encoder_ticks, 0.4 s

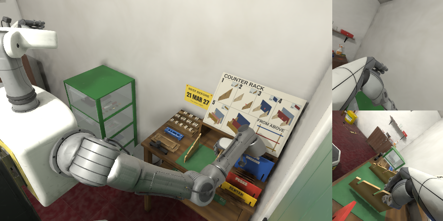R joints 37 35 3 63 78 -94 -92, 690 -388 96, 23 17 -96, -1 99 17, 1, tips 17 41 134, 25 58 135, 7 58 135, -11 46 60. L joints -14 67 79 137 -115 85 -84, 386 490 597, 90 -25 -35, -34 -91 -23, 104, tips 9 10 133, 25 -112 135, 6 -113 135, -11 -113 131. Torso joints 799. Base. Camera -112 -583 947, 66 45 -61, 60 -80 5
2472,2449,2077,2767,2941,974,1001,1,17,41,134,25,58,135,7,58,135,-11,46,60,1889,2806,2947,3606,741,3013,1093,104,9,10,133,25,-112,135,6,-113,135,-11,-113,131,799,0,0,2048

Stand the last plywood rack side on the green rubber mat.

2483,2446,2069,2731,2942,974,959,1,15,56,128,24,51,132,6,52,132,-11,46,60,1889,2805,2948,3606,741,3014,1093,104,9,10,133,25,-112,135,6,-113,135,-11,-113,131,799,0,0,2048
